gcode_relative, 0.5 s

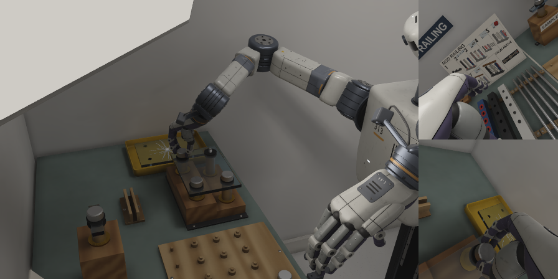R 552 -368 926, 1 1 -100, 52 -85 0, 26, tips 15 26 124, 24 67 125, 6 67 125, -10 43 56, -22 42 51. L 459 306 1135, 0 0 -100, -100 0 0, 96, tips 15 12 123, 21 -106 124, 4 -106 125, -13 -107 122, -28 -104 102. Base. Camera 798 692 1596, -26 -83 -50, -96 30 0

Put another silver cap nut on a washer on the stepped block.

T1 G91 G1 X-0.8 Y-0.3 Z0.5 A-0.1 B0.2 C-59.8 S11.5
